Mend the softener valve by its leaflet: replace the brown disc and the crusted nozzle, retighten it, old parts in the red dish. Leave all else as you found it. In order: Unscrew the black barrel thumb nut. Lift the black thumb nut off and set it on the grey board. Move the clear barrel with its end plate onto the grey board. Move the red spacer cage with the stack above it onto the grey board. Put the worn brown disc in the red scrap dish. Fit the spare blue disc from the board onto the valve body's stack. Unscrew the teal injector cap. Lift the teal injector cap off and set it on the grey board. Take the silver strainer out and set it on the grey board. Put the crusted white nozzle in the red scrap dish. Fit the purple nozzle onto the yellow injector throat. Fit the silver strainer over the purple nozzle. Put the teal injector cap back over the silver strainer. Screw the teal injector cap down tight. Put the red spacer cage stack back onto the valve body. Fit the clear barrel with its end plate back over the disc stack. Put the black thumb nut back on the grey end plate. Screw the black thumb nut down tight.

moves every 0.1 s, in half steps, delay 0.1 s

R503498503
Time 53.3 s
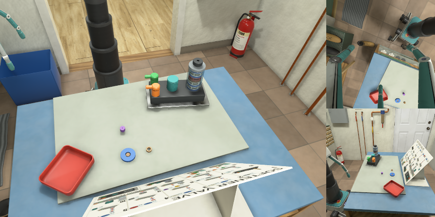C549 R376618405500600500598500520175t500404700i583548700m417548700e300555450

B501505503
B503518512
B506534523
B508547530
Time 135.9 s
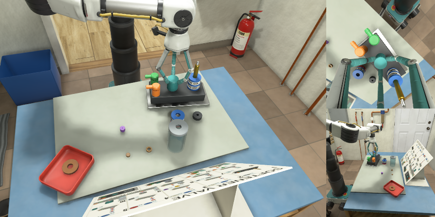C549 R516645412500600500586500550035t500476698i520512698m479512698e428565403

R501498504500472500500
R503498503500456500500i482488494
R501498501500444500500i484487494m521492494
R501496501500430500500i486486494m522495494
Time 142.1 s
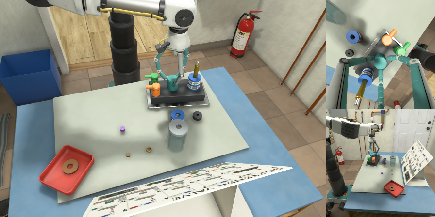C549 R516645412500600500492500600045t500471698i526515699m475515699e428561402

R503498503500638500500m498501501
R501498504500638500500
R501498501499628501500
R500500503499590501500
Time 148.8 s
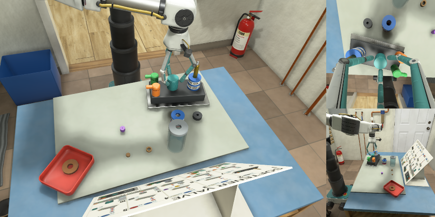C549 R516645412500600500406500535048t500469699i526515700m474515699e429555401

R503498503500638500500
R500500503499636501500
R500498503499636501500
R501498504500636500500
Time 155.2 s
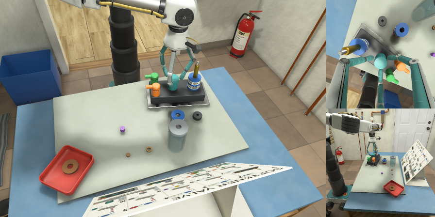C549 R516644412500600500400500504048t500469700i526515699m474515699e430553400

R503500503499638501500
R503498503500638500500
R503498503500638500500
R500498503500636500500
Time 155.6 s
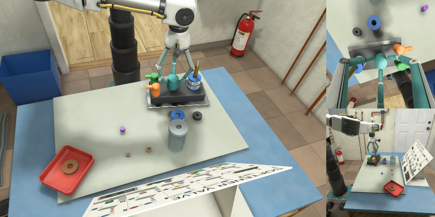C549 R516644412500600500428500570048t500469700i526515699m474515699e429556401

R500498503500636500500
R501498501500636500500
R501500501500638500500
R501498501500638500500
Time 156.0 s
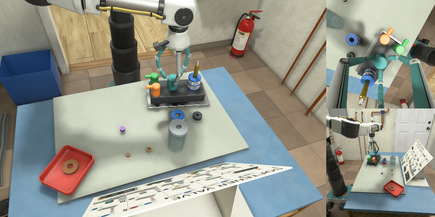C549 R516644412500600500502500600048t500469700i526515699m474515699e428559402

R500498503500638500500
R501498504500636500500
R501500504501628501500
R501498501500590500500
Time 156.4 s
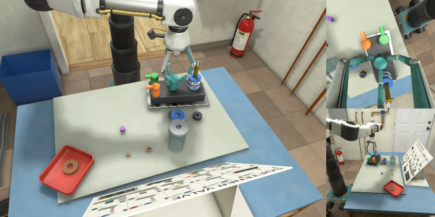C549 R516644412500600500574500567048t500469700i526515699m474515699e428563403

R501498501499548501500
hold
hold
R501498501500500500500
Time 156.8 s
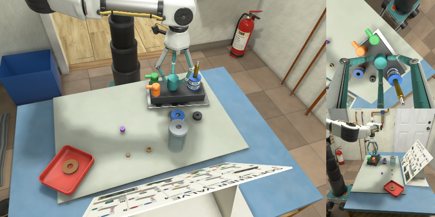C549 R516644412500600500587500550048t500469700i526515699m474515699e428564403

Rt500504500i498498500m502499500
Rt500506500i496497500m504498500
R501498504500498500500t500506500
Rt500504500i496498500m504498500
R501498504500490500500t500503499i497498499
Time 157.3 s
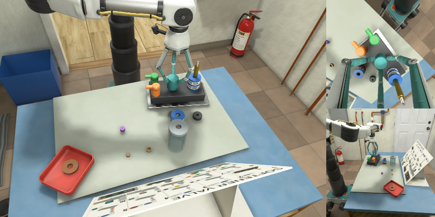C549 R516644412500600500586500550039t500475700i523513699m477513699e428564403

R501498501500452500500t500509497i489494497m510494497
R501498501500408500500t500516495i482490494m518490494
R501498501500378500500t500517495i481488493m521489493
R503498503500366500500m520489493
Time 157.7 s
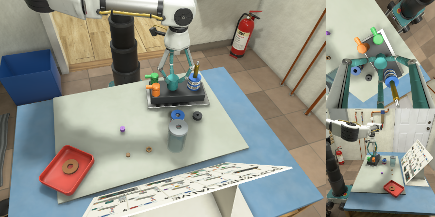C549 R516644412500600500557500582035t500477699i520512699m479512699e428562402

R503498503500364500500
R501498504500362500500i482487493
R501498504500362500500m519490493
R501498504500362500500
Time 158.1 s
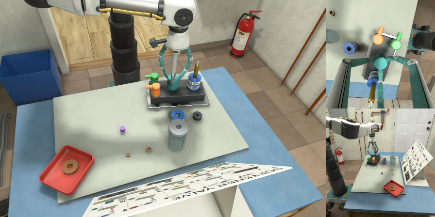C549 R516644412500600500479500598034t500477699i520512699m479512699e429559401

R501496504500364500500
R501496504500364500500
R501498504500362500500
R501498504500362500500
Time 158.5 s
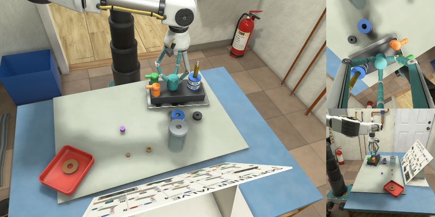C549 R516644412500600500420500559034t500477699i520512699m479512699e429556401

R500498503500362500500
R500498503500364500500
R500496503500364500500
R500496503500362500500
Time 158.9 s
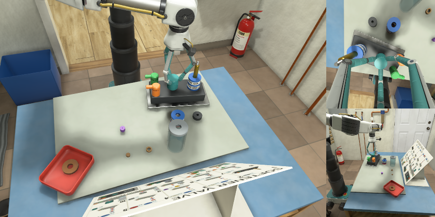C549 R516644412500600500402500481034t500477699i521512699m480512699e430553400

R500498503500362500500
R500498503500362500500
R500498503500364500500
R500496503500364500500
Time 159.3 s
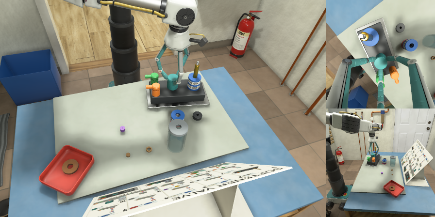C549 R516644412500600500448500415034t500477699i521512699m480512699e431551400

R500496503500362500500
R501496501500362500500
R501494501500362500500
R501492501500370500500
